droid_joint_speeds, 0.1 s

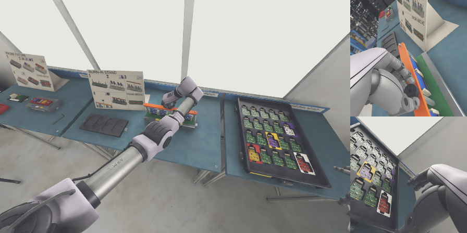R joints 24 34 110 24 -77 0, 594 -448 250, 30 -21 -93, 95 12 28, 96, tips 15 -12 123, 26 105 124, 5 106 125, -16 106 122, -40 102 103. L joints 64 -3 29 -35 -108 110, 642 347 164, 0 0 -100, 42 -91 0, 24, tips 15 -27 124, 22 -65 126, 5 -65 126, -11 -40 66, -27 -38 60. Torso joints 490. Base. Camera 223 40 744, 51 32 -80, 53 -85 0

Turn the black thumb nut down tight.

[0.00, -0.01, 0.00, 0.00, 0.00, 0.00, 0.00, 0.000, 0.000, 0.000, 0.000, 0.000, 0.000, 0.000, 0.000, 0.000, 0.000, 0.000, 0.000, 0.000, 0.000, 0.000, -0.82, -0.02, 1.61, -0.27, 0.48, -2.01, 0.95, 0.020, -0.138, -0.059, 0.000, 0.071, -0.028, 0.000, 0.072, -0.028, 0.000, 0.000, -0.020, 0.000, 0.000, 0.000, 0.000, 0.000, 0.000, 0.00]
